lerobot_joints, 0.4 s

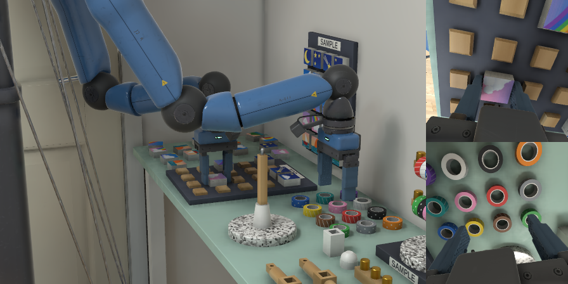R joints 17 23 82 0 -105 -17, 549 -362 77, 0 0 -100, 0 -100 0, 94. L joints -44 9 93 0 -102 132, 380 -71 30, 0 0 -100, 100 -4 0, 46. Torso joints 709. Base. Camera -149 -1628 568, 31 91 -26, 95 -32 -1
{"right_j1.pos": 17.3, "right_j2.pos": 22.9, "right_j3.pos": 82.4, "right_j4.pos": 0.0, "right_j5.pos": -105.2, "right_j6.pos": -17.3, "right_grip.pos": 100, "left_j1.pos": -43.8, "left_j2.pos": 9.5, "left_j3.pos": 92.9, "left_j4.pos": -0.1, "left_j5.pos": -102.3, "left_j6.pos": 131.7, "left_grip.pos": 49, "t1.pos": 708.8, "forward.pos": 0.0, "left.pos": 0.0, "turn_left.pos": 0.0}

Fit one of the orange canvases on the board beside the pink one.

{"right_j1.pos": 17.3, "right_j2.pos": 22.9, "right_j3.pos": 82.4, "right_j4.pos": 0.0, "right_j5.pos": -105.3, "right_j6.pos": -17.3, "right_grip.pos": 100, "left_j1.pos": -43.7, "left_j2.pos": 9.9, "left_j3.pos": 96.3, "left_j4.pos": -0.1, "left_j5.pos": -106.1, "left_j6.pos": 131.6, "left_grip.pos": 60, "t1.pos": 708.8, "forward.pos": -0.1, "left.pos": -0.2, "turn_left.pos": 0.0}
